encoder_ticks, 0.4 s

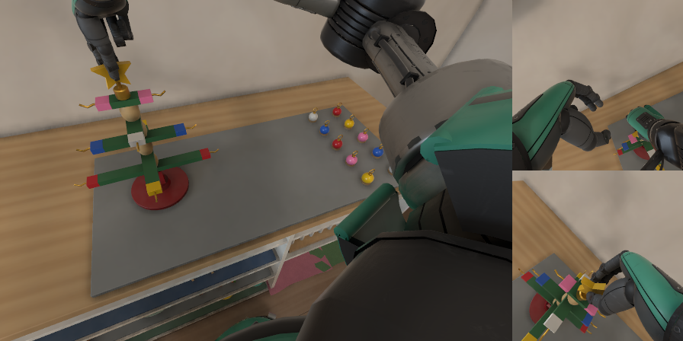R joints 101 42 -80 98 65 -84 60, 569 -131 360, -1 1 -100, 100 -7 -1, 7, tips 18 33 124, 24 55 126, 6 54 124, -10 43 56, -22 42 51. L joints 110 -8 -34 41 48 -96 27, 588 -69 576, -5 -21 -98, -96 29 -1, 42, tips 15 -18 124, 24 -75 125, 6 -76 125, -10 -40 66, -21 -39 60. Torso joints 285. Base. Head -40 46. Camera 97 -52 576, 47 -45 -76, -64 -76 5
3202,2522,1133,3165,2790,1087,2730,7,18,33,124,24,55,126,6,54,124,-10,43,56,-22,42,51,3299,1952,1658,2514,2593,957,2351,42,15,-18,124,24,-75,125,6,-76,125,-10,-40,66,-21,-39,60,285,0,0,2048,1592,2568

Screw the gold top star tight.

3208,2518,1138,3158,2797,1079,2722,12,18,31,124,24,57,126,6,57,124,-10,43,56,-21,41,51,3298,1953,1658,2515,2593,957,2351,42,15,-19,124,24,-75,125,6,-76,125,-10,-40,65,-21,-39,60,285,0,0,2048,1592,2568
